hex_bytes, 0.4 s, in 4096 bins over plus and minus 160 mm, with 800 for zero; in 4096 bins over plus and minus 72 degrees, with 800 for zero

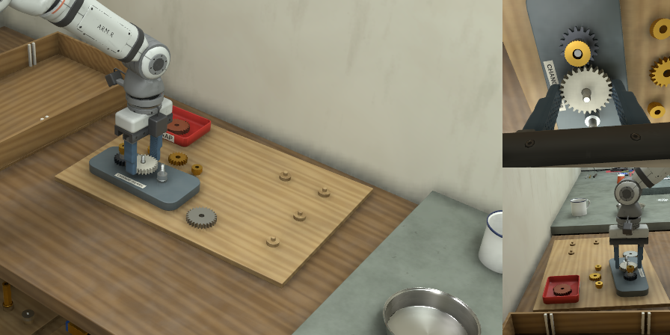R -133 887 1369, 0 100 1, 60 0 80, 56. Base. Camera 948, 5 54 84, 100 -9 0

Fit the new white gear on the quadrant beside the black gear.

80080384E800800800947800800800
